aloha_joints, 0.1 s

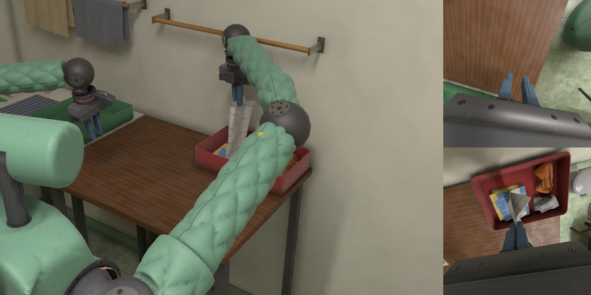R joints 111 6 -99 56 -72 98 -131, 937 84 238, 0 -7 -100, 0 -100 7, 2. L joints 140 72 -121 128 102 -88 -38, 587 380 182, 18 0 -98, -98 0 -18, 20. Torso joints 456. Camera -357 -710 903, 73 48 -48, 56 -83 2
[2.436, 1.263, -2.118, 2.235, 1.788, -1.540, -0.659, 0.18, 1.933, 0.101, -1.734, 0.979, -1.254, 1.718, -2.281, 0.02, 0.456]

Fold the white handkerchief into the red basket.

[2.436, 1.263, -2.118, 2.235, 1.787, -1.539, -0.659, 0.18, 1.934, 0.078, -1.759, 0.967, -1.246, 1.713, -2.278, 0.02, 0.456]
